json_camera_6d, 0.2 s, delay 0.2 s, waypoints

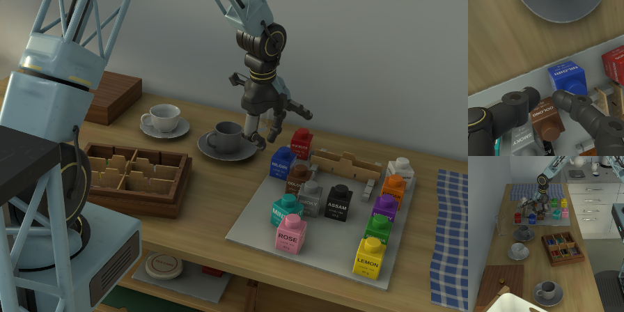R 79 -43 1449, 7 76 64, 70 -50 52, 12, tips 0 -19 176, 30 125 157, 0 17 178, -30 124 157. Base. Camera 849, 7 -85 -53
{"arm": {"position": [0.079, -0.043, 1.449], "rotation": [-0.715, -0.407, 0.568, 0.695, -0.500, 0.516], "gripper": 0.012, "thumb": [0.000, -0.019, 0.176], "index": [0.030, 0.125, 0.157], "middle": [0.000, 0.017, 0.178], "ring": [-0.030, 0.124, 0.157]}, "base": [0.000, 0.000, 0.000]}

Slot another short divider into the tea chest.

{"arm": {"position": [0.170, -0.044, 1.464], "rotation": [-0.885, -0.296, 0.360, 0.464, -0.632, 0.621], "gripper": 0.012, "thumb": [0.000, -0.019, 0.176], "index": [0.030, 0.124, 0.157], "middle": [0.000, 0.017, 0.178], "ring": [-0.030, 0.124, 0.158]}, "base": [0.000, 0.000, 0.000]}
